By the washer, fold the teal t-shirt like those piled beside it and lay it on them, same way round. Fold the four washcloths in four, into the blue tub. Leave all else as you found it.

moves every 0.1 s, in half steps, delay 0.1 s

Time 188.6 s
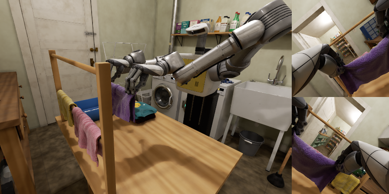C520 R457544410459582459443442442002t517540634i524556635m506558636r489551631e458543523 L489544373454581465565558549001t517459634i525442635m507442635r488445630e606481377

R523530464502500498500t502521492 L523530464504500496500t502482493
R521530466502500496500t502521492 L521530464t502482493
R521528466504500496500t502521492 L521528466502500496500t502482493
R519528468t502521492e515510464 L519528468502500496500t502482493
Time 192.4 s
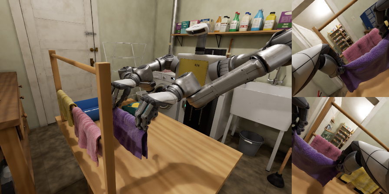C520 R468564388464586464440449438002t517540634i524556635m506558636r489549630e467551502 L500564351460587470569550552001t517459634i525442635m507442635r488445630e617496368

Rt502521492 Lt502482493
Rt502521492 Lt502482493
R498508500t502521492 L498506500t502482493
R494522496t502521492 L494520494t502482493e484518496
R492534492t502521492 L492534490498500502500t502482493e480526494
R492536492498500500500t502521492 L494538492t502482493
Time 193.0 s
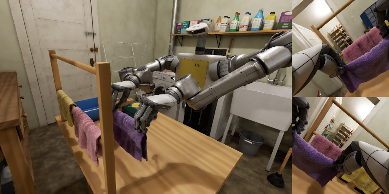C520 R467567387464586464440450438002t517540634i524556635m506558636r489549630e467553502 L499567350460587470569550552001t517459634i525442635m507442635r488445630e616497368

R494540494498500502500t502521492e506520500 L496538494498500502500t502482493
R498540496498500502500t502521492e506520500 L498538494t502482493
R498538498498500502500t502521492 L500540498498500502500t502482493
R500538502498500502500t502521492 L500540500498500504500t502482493
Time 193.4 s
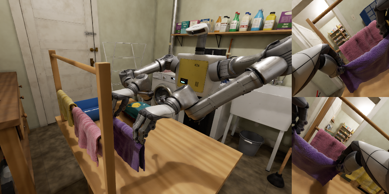C520 R466577385463585463440448439002t517540634i524556635m506558636r489549630e469558502 L498577348459585469568552552001t517459634i525442635m507442635r488445630e614506366

R508538508496500502500t502521492 L506536506498500504500t502482493
R518532516496500502500t502521492 L518532516498500504500t502482493
R529530529496500504500t502521492 L529528529496500504500t502482493e508522494
R537528539496500504500t502521492 L539528537496500504500t502482493e514518494
